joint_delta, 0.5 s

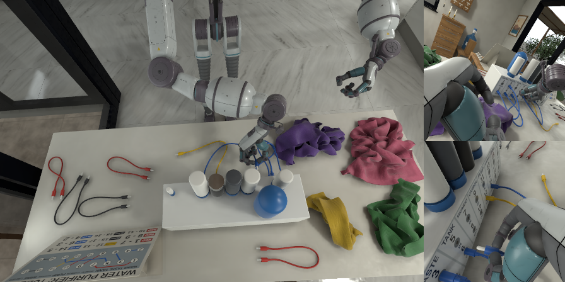R joints 65 6 -76 79 20 -103 168, 743 106 86, 53 23 -81, 0 -96 -28, 0, tips 26 42 133, 28 70 136, 9 56 77. L joints -26 66 17 97 -24 46 143, 478 482 190, 8 -90 -43, -98 0 -18, 12, tips 24 -35 133, 26 -81 135, 8 -55 93. Torso joints 553. Base. Camera 1049 -53 970, -43 -2 -90, 6 100 -5

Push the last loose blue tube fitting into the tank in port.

R524479511422528535455501t503514494i502486492m500500500 L500500499500500500500501t500501500i500499500m500500501 B500500500
